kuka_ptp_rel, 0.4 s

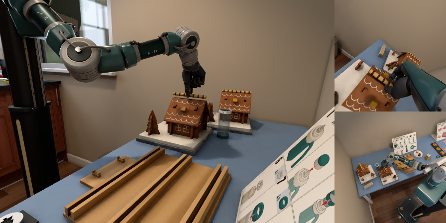R joints 43 11 -34 75 55 -78 -40, 600 31 189, 1 0 -100, 33 95 0, 2, tips 16 35 125, 16 59 126, 7 44 70, -10 41 63, -21 40 57. Torso joints 844. Base. Camera 604 -718 308, -12 96 -25, 99 13 2

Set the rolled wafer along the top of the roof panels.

PTP_REL {A1 -0.40, A2 -0.07, A3 -0.15, A4 -0.74, A5 -0.08, A6 0.92, A7 -0.95}
GRIP(0.0)
SET_thumb({thumb_x -1.6, thumb_y 0.0, thumb_z 0.0})
